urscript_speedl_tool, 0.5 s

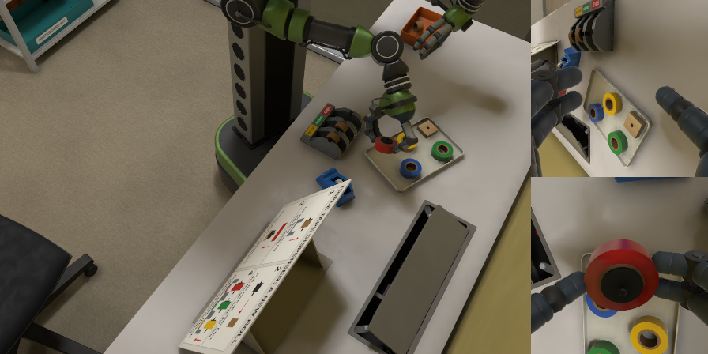R 298 1021 734, -11 92 -39, -60 25 76, 46, tips 0 -31 131, 12 31 132, -12 32 132. L 424 972 1011, -66 62 -43, 40 77 50, 61, tips 0 40 145, 12 -38 146, -12 -39 147. Base. Camera 1127, 0 85 53, 100 0 0

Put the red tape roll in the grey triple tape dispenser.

speedl(in_tool([-0.029, 0.053, -0.067, 0.98, 0.35, -0.80]), a=5) # right
rq_move(192) # right
set_thumb([0.000, 0.000, 0.000]) # right
set_index([0.000, 0.000, 0.000]) # right
set_middle([0.000, 0.000, 0.000]) # right
speedl(in_tool([-0.044, -0.110, 0.074, 0.50, -0.08, -0.06]), a=5) # left
rq_move(131) # left
set_thumb([0.000, 0.000, 0.000]) # left
set_index([0.000, 0.000, 0.000]) # left
set_middle([0.000, 0.000, 0.000]) # left
set_base([0.000, 0.000, 0.000])
